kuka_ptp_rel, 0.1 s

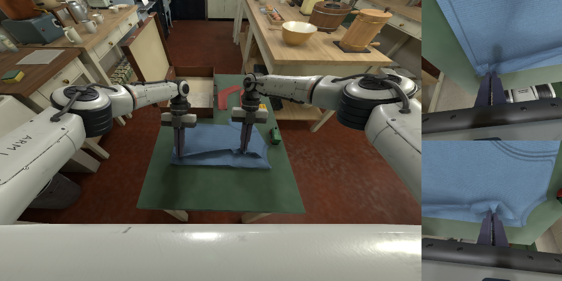R joints 83 14 -111 51 -62 91 -142, 466 -142 49, -48 3 -88, -8 -100 1, 4. L joints 79 6 -112 39 118 -100 26, 440 132 42, -61 5 -79, -9 -100 0, 4. Torso joints 404. Base. Head 0 55. Camera 142 0 562, 57 0 -82, 0 -100 0

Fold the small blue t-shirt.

R: PTP_REL {A1 -0.97, A2 -0.93, A3 0.01, A4 -2.38, A5 0.08, A6 0.52, A7 -1.29}
R: GRIP(5.5)
L: PTP_REL {A1 -1.19, A2 -2.15, A3 -0.18, A4 -4.56, A5 -0.12, A6 -1.60, A7 -2.06}
L: GRIP(6.1)
